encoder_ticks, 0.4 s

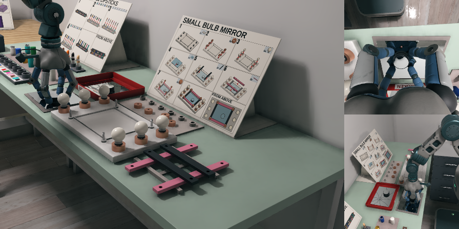R joints -73 69 28 122 0 31 -38, 437 180 26, 0 0 -100, 74 67 0, 58, tips 0 -38 157, 38 0 157, 0 38 157, -38 0 157. Torso joints 589. Camera -69 -1047 501, 58 72 -38, 79 -62 4
1217,2838,2364,3432,2047,2399,1612,58,0,-38,157,38,0,157,0,38,157,-38,0,157,589

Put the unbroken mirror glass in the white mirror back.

1217,2839,2364,3432,2047,2399,1612,46,0,-32,157,33,0,157,0,32,157,-31,0,157,589
